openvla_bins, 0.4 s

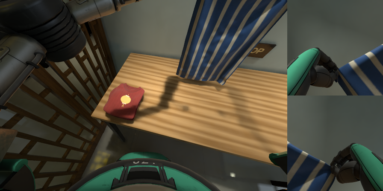R 503 -346 311, 17 -26 95, 13 -95 -28, 0, tips 17 48 120, 20 59 126, 3 55 124, -12 52 122, -27 54 110. L 228 -402 349, 34 -22 91, -25 91 32, 0, tips 13 -48 121, 16 -59 126, 3 -53 124, -13 -49 122, -27 -51 109. Base. Head 0 48. Camera 1321, 0 -60 -80

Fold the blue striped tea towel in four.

128 125 125 131 129 130 0 128 128 128 128 128 128 128 128 128 128 128 128 128 128 128 129 124 126 129 130 129 0 128 128 128 128 128 128 128 128 128 128 128 128 128 128 128 128 128 128 128 128
